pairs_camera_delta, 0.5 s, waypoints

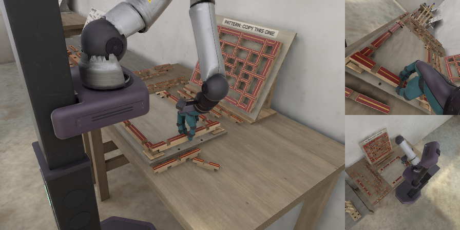R 51 68 917, 1 89 45, -54 -38 75, 19, tips 15 27 124, 24 60 126, 6 61 125, -10 43 56, -22 42 51. Base. Camera 1377, 3 -86 -50

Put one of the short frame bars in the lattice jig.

position x=-3 y=+1 z=+5 rotation rx=+0.9 ry=-0.2 rz=+0.4 grip=-15 thumb thumb_x=+3 thumb_y=+21 thumb_z=-6 index index_x=-2 index_y=-10 index_z=-3 middle middle_x=-1 middle_y=-7 middle_z=-3 ring ring_x=+0 ring_y=+0 ring_z=+0 little little_x=+1 little_y=-1 little_z=+1 | base forward=+0 left=+0 turn_left=+0.0
